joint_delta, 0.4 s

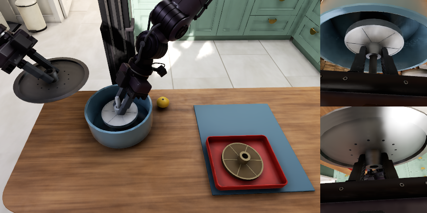R joints 20 45 -33 100 -70 -7 26, 432 -116 170, 5 64 -77, -100 8 0, 29. L joints 65 41 -110 93 -21 -10 67, 477 67 78, 26 -48 -84, 88 47 0, 27. Torso joints 945. Base. Camera 886 164 530, -67 4 -74, 4 100 2

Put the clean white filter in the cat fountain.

R500501501501500501500471 L491495499488507503494528 B500500500
